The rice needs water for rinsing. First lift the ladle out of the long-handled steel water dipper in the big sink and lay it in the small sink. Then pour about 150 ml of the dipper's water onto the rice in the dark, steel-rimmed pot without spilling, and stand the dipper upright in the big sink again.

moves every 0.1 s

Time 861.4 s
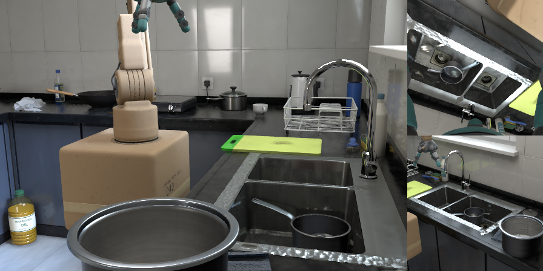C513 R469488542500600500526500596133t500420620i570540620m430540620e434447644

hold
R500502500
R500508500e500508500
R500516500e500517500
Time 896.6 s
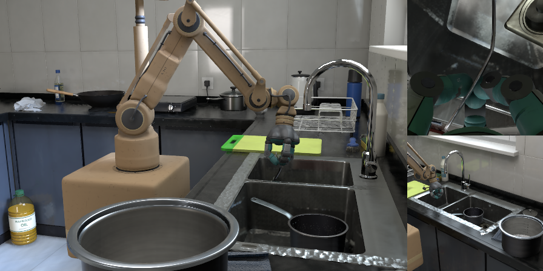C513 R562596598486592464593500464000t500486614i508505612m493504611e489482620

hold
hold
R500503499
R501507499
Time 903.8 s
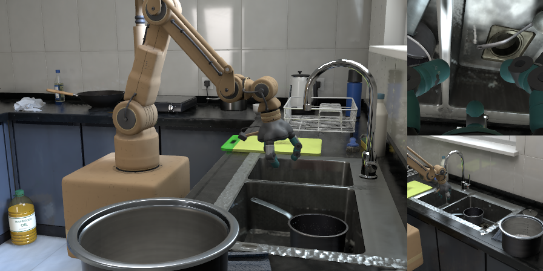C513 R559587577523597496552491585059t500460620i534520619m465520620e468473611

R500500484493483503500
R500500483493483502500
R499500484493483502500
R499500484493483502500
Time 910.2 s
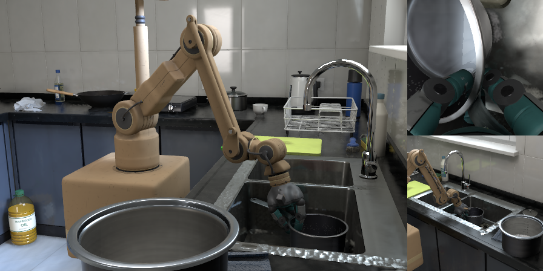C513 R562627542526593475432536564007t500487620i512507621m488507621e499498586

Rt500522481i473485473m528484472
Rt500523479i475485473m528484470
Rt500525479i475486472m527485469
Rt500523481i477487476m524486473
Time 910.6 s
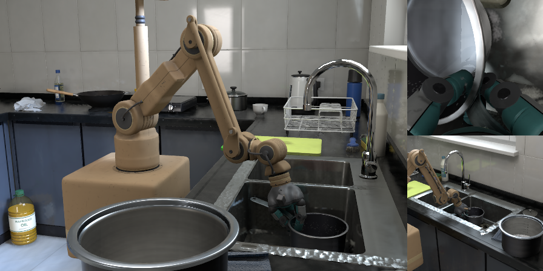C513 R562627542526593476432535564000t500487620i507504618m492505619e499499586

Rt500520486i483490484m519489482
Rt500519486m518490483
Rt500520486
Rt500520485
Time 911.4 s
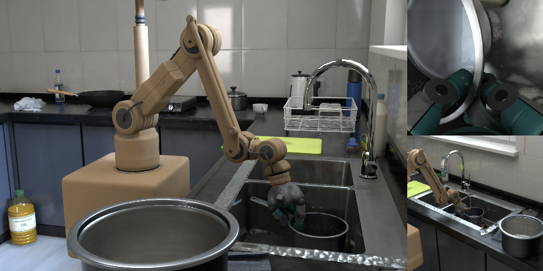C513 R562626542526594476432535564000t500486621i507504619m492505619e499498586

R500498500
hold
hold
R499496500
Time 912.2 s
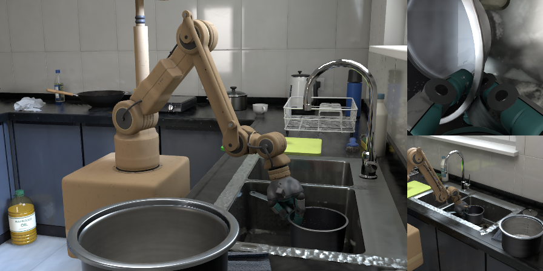C513 R561621542526594476432535564000t500486621i507504619m492505619e496495587

R497481499t500525478i477487474m524486473
R498485500t500526477i476486472m525485471
R499491500m525486471
R500495500m525486471
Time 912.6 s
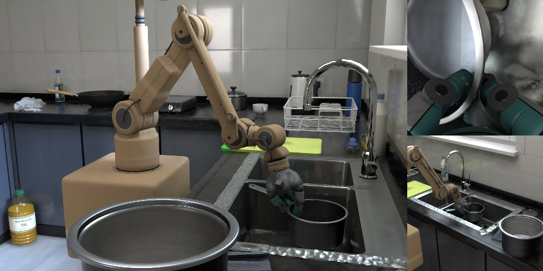C513 R561616541526594476432535564000t500486620i507504618m492505619e492491589

hold
hold
hold
R499498500499499499500
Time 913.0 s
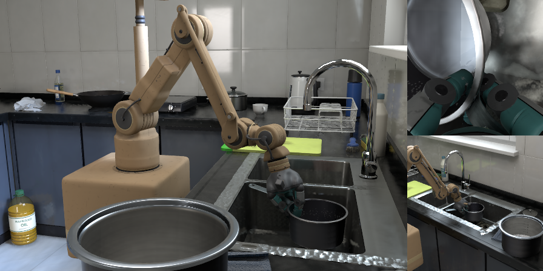C513 R561616541526594476432535564000t500486620i507504618m492505619e492491589

hold
R499496500499500499500
R499492499499501499500
R499486498499502499500
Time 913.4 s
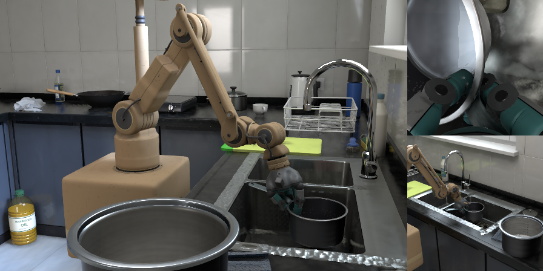C513 R561614541526593476432536564000t500486620i507504618m492505619e491490590

R498480497499502499500
R498474495498503499500
R498468494498504500500
R497462493498504500500
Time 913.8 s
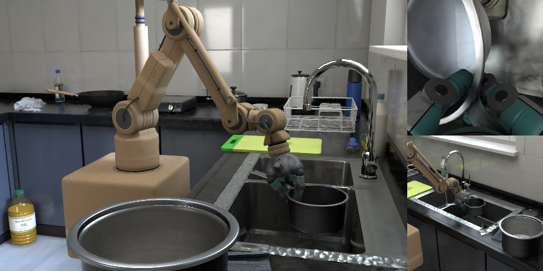C513 R560602539524593473435536567000t500486620i507504618m492505619e485485593

R496457492498505499500
R495455490498505499500
R495455488498506500500
R493457484498506500500
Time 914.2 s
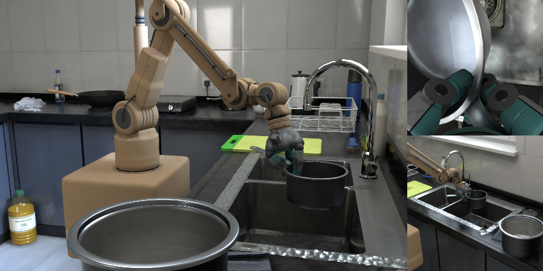C513 R558583534521593470440536572000t500486620i507504618m492505619e475478599

R489459480498507499500
R485463475499508499500i477486473m524486472
R483466471499508499500
R481470467498509499500
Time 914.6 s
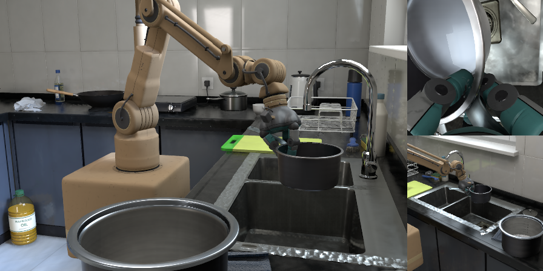C513 R552568522518593468449537578000t500486620i507504618m492505619e467475601

R479474464498509500500
R478476463499509500500
R477477462499509499500
R477477463498509499500
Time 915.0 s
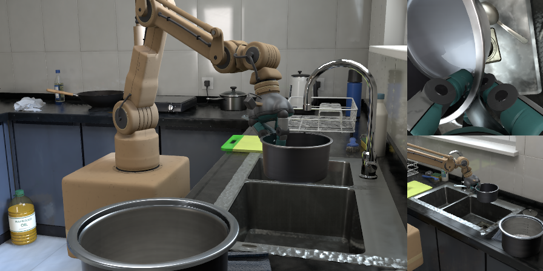C513 R542558505513593466460536584000t500486620i507504618m492505619e464475598

R477477463498509500500
R476478463499509500500
R474479464499509500500
R473481465498509501500
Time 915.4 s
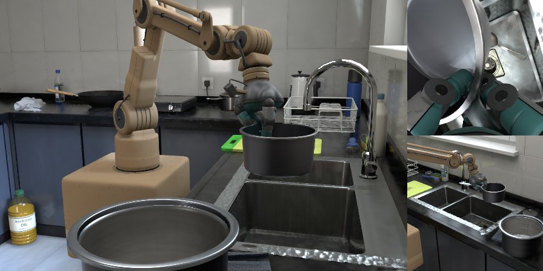C513 R532549489507593465472536589000t500486620i507504618m492505619e463476593

R471483466498509502500
R469486467498508502500
R468488468497508502500
R466490469497508503500
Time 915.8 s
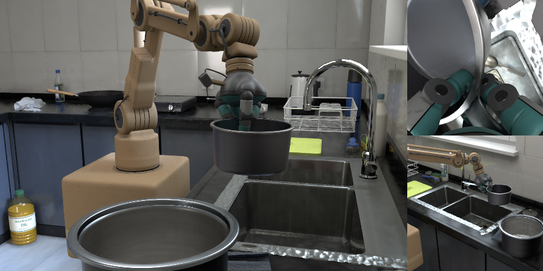C513 R518544474500593463482537591000t500487620i507504618m492505619e463478587

R465492471498507504500
R464494472498506504500
R464496474498506505500
R463497476498506505500
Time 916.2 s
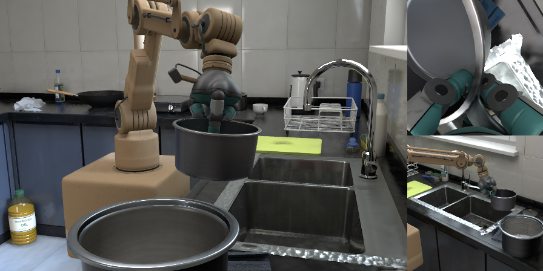C513 R503543462490592463488536592000t500487620i507504618m492505619e462481581

R462499476497506505500
R462500477497506506500
R463500477498505506500
R463500477498505506500
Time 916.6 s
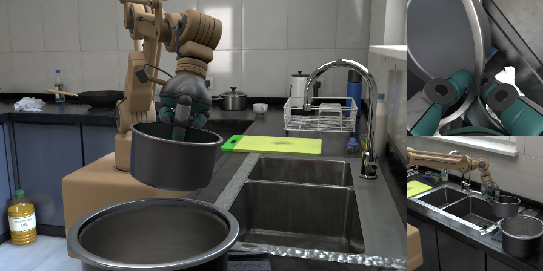C513 R486543451479590462493537593000t500487620i507504618m492505619e460484574

R462500477498506505500
R462499477498506505500
R462499477497505506500
R465499478497505508500
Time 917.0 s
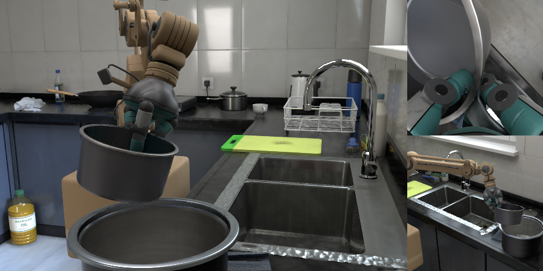C513 R470544440469587463498538592000t500487620i507504618m492505619e457489566

R469499480498504509500
R479499483498503511500t500527476m524486473
R489498489498502512500
R497497494498501513500
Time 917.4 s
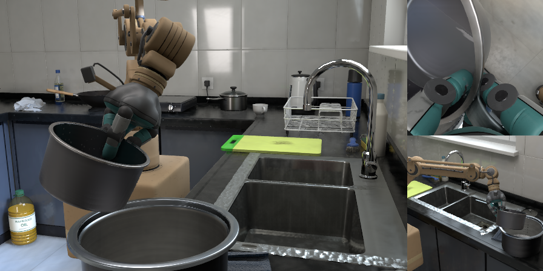C513 R461544434454581464495539592000t500487620i507504618m492505619e458495559

R500497496498500512500
R501497496499500511500
R501498496499500511500
R501499497499500510500
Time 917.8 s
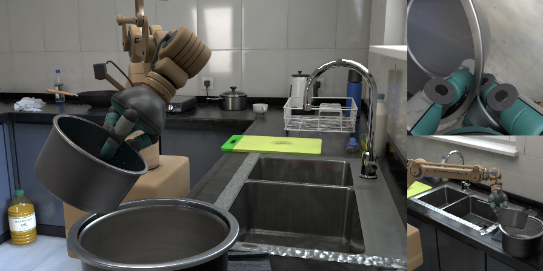C513 R461544432441572463489538592000t500487620i507504618m492505619e461499556

R502499497499500509500
R501498497499500509500
R501498498499500509500
R501499498498500508500
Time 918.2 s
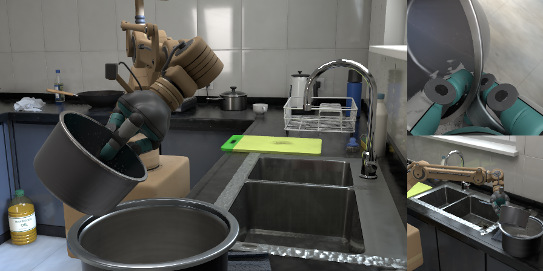C513 R462543430432564463484536592000t500487620i507504618m492505619e464503554

R501499498498500507500
R501499499499500505500
R501499500499500503500
R500498500499500502500
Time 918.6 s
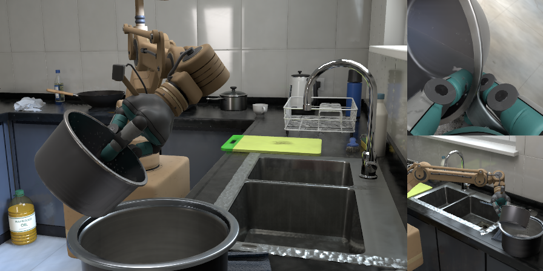C513 R462544429428559463482536592000t500487620i507504618m492505619e465505553

R500498500
hold
hold
hold
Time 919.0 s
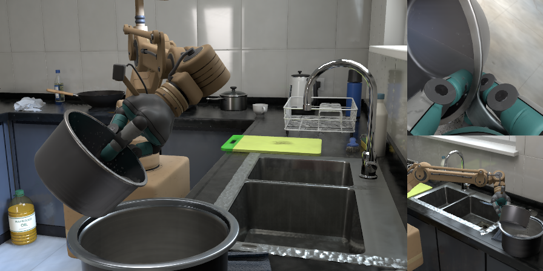C513 R462544429428559463482535592000t500487620i507504618m492505619e466505552

R500499501499500501500
hold
hold
hold
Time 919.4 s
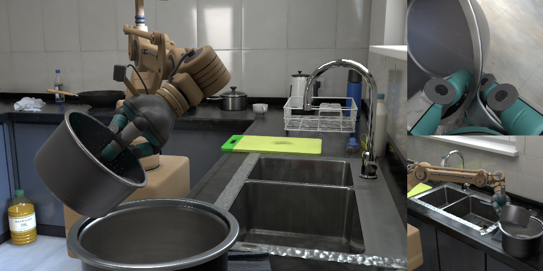C513 R462544429428558463481535592000t500487620i507504618m492505619e466505552

R500499501
hold
hold
Rt500527475i477486474m523486473
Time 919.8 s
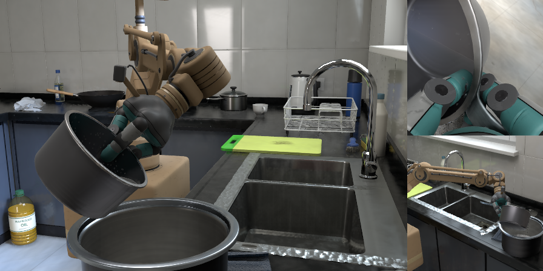C513 R462544429428558463481535592000t500487620i507504618m492505619e466505552

hold
hold
hold
hold
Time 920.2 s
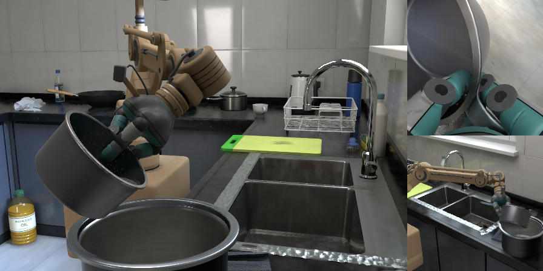C513 R462544429428558463481535592000t500486620i507504618m492505619e466505552

hold
hold
hold
hold
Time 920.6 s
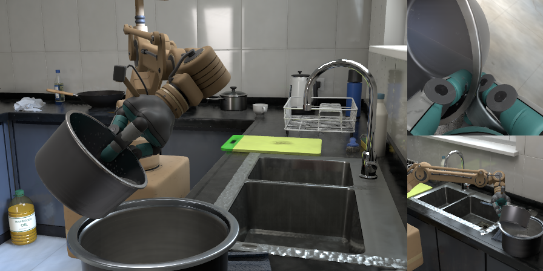C513 R462544429428558463481535592000t500486620i507504618m492505619e466505552

R500498501498500502500
R501498501498500503500
R502498501499500504500i478487475m523485474
R502499500499500505500m523485474
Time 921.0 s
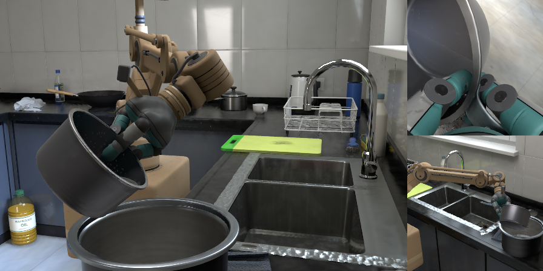C513 R463544429425555463480535592000t500487620i507504618m492505619e466506552

R501499500499500506500m523485474
R501498501499500506500i478487475m523485474
R502498501499500506500t499527475i478487475m523485474
R502499501499500505500t499527475i478487475m523485474
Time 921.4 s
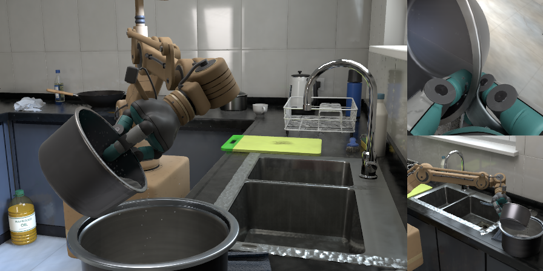C513 R463544429421548463477533592000t500487620i507504618m492505619e468508551

R502499501499500505500t499527475i478487475m523485474
R501499501499500504500t499527475i478487475m523485474
R501499501499500503500t499527475i478487475m523485474
R501499500499500503500t499527475i478487475m523485474
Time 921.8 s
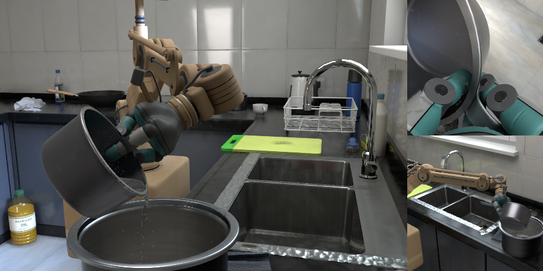C513 R464544430418544463475531592000t500487620i507504618m492505619e469509551

R501499500499500504500t499527475i478487475m523485474
R501499501499500504500t499527475i478487475m523485474
R501499501499500503500t499527475i478487475m523485474
R501499501498500503500t499528475m523485474
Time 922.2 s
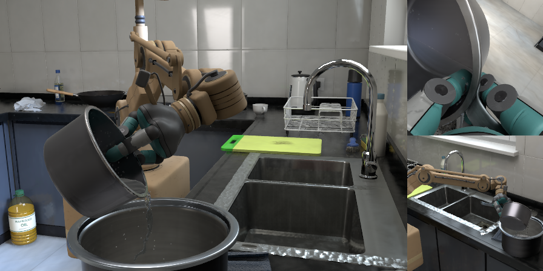C513 R464544429416539463473530592000t500487620i507504618m492505619e470510550

R501499501498500504500t499528474m523485474
R501499501499500504500t499528474m523485474
R501499501499500503500t499528474m523485474
R502500500499500503500t499528474m523485474
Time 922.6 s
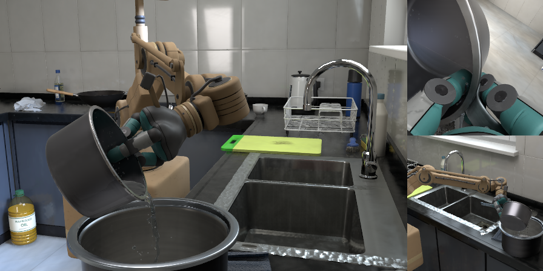C513 R464545430414535462472529591000t500487620i507504618m492505619e470511550

R502499500499500504500t499528474m523485474
R501499501499500504500t499528474m523485474
R501499501499500503500t499528474m523485474
R501499501499500503500t499528474m523485474
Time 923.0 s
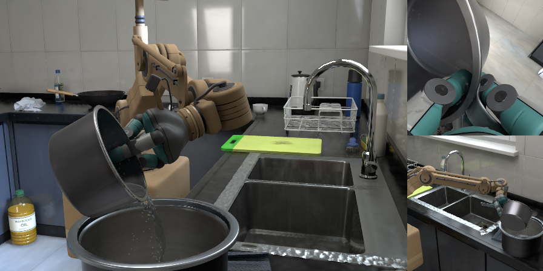C513 R465545430413531462470528591000t500487620i507504618m492505619e471512550

R502500500499500503500t499528474m523485474
R501500500499500504500t499528474m523485474
R501500501499500504500t499528474m523485474
R501500501499500503500t499528474m523485474
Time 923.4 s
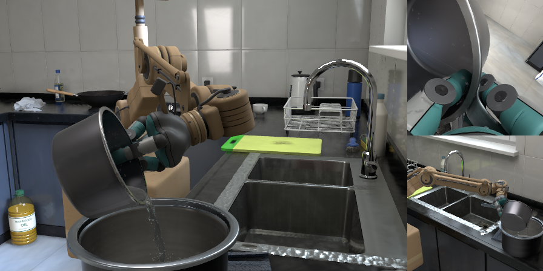C513 R466546430411526462469526591000t500487620i507504618m492505619e472514549

R501499501499500503500t499528474m523485474
R501499501499500504500t499528474m523485474
R501500501499500504500t499528474i478487476m523485474
R501500500499500503500t499528474m522485474
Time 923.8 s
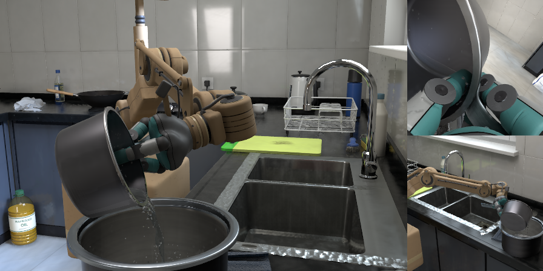C513 R466546430410521462468525591000t500487620i507504618m492505619e473515549

R501500500499500503500t500529476i475486469m526485467
R502500501499500504500
R502500501499500504500
R501500500499500503500m526485468
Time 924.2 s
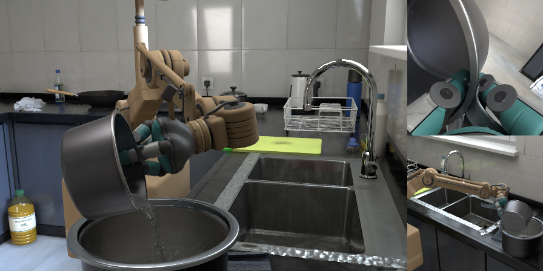C513 R467546430409517462466524591000t500487621i506504618m492505619e474516548

R501499500i476486470
hold
hold
hold
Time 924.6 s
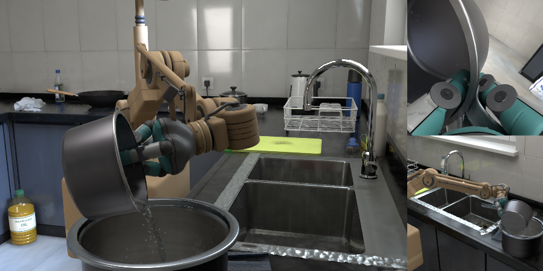C513 R467546430409516462466524591000t500487621i506504618m492505619e474517548

hold
hold
hold
hold
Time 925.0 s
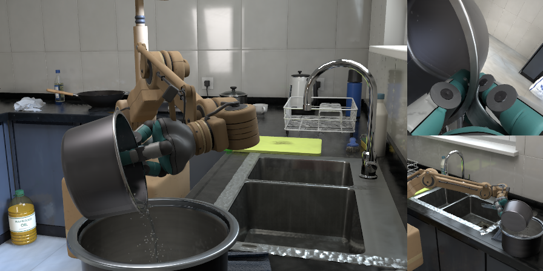C513 R467546430409516462466524591000t500487621i506504618m492505619e474517548

hold
hold
R499498501500500498500
R497497501500500495500
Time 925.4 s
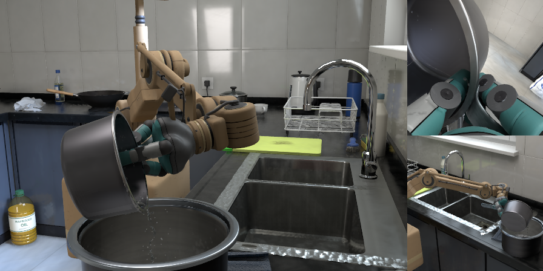C513 R467546430409518462467524591000t500487621i506504618m492505619e474517548

R495496501499500491500
R494495500499500487500
R494495501500500483500
R493495501500500481500t500529474i475486469m527485467
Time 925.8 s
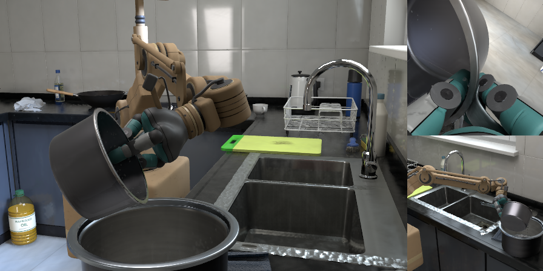C513 R465545430415538462473530591000t500487621i506504618m492505619e471512550

R494495502499500481500
R495496503499500482500
R495496503499500483500
R496497502499500484500
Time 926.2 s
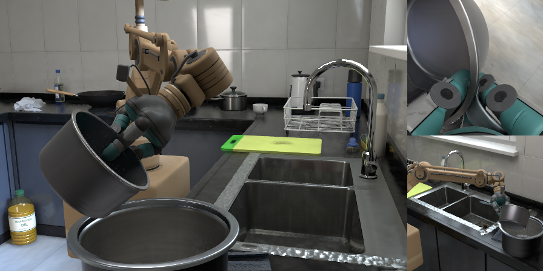C513 R462544430428559463482536592000t500487621i506504618m492505619e466505553

R497498502500500488500
R498498501500499493500
hold
hold
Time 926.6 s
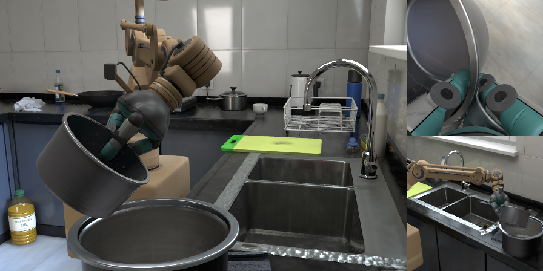C513 R462544431434565463485537592000t500487621i506504618m492505619e464502554

hold
hold
hold
hold
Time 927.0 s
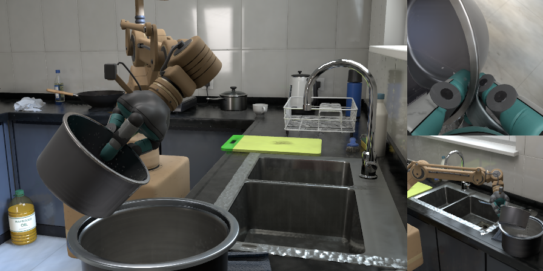C513 R462544430434565463484537592000t500487621i506504618m492505619e464502554

hold
hold
hold
hold
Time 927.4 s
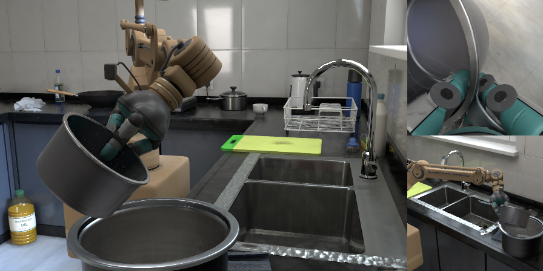C513 R462544430434565463484537592000t500487621i506504618m492505619e464502554

hold
hold
hold
hold
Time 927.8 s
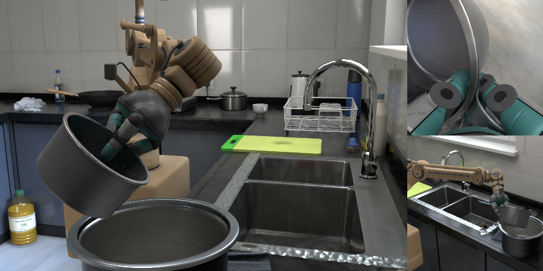C513 R462544430434565463484537592000t500487621i506504618m492505619e464502554

hold
hold
hold
hold
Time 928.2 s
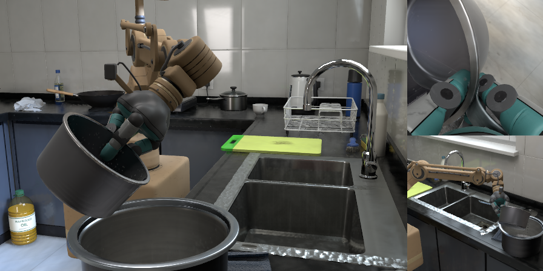C513 R462544430434565463484537592000t500487621i506504618m492505619e464502554

hold
hold
hold
hold
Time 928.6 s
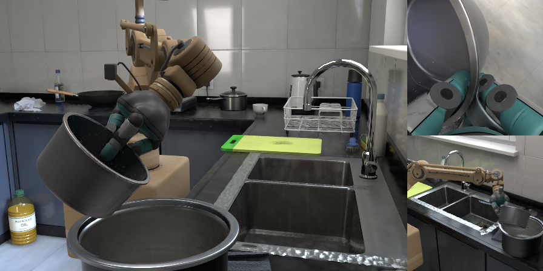C513 R462544430434565463484537592000t500487621i506504618m492505619e464502554

hold
hold
hold
hold
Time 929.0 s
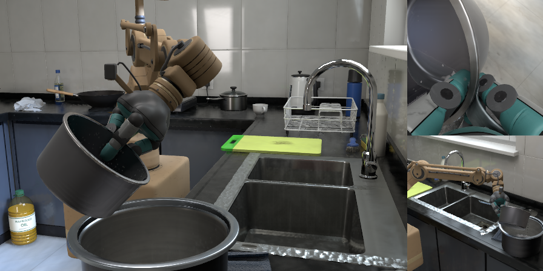C513 R462544430434565463484537592000t500487621i506504618m492505619e464502554

hold
hold
hold
hold
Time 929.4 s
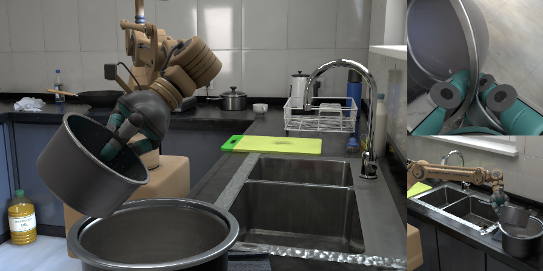C513 R462544430434565463484537592000t500487621i506504618m492505619e464502554

hold
hold
hold
hold
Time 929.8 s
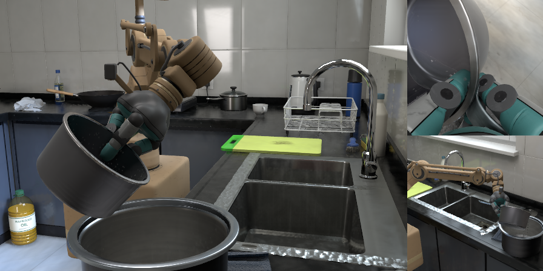C513 R462544430434565463484537592000t500487621i506504618m492505619e464502554

hold
hold
hold
hold
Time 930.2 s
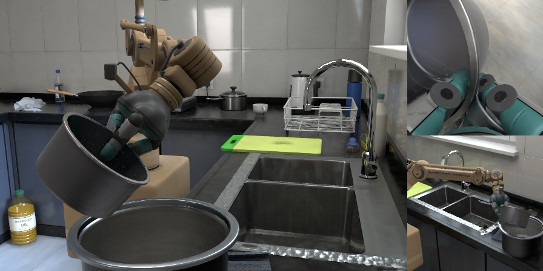C513 R462544430434565463484537592000t500487621i506504618m492505619e464502554

hold
hold
hold
hold
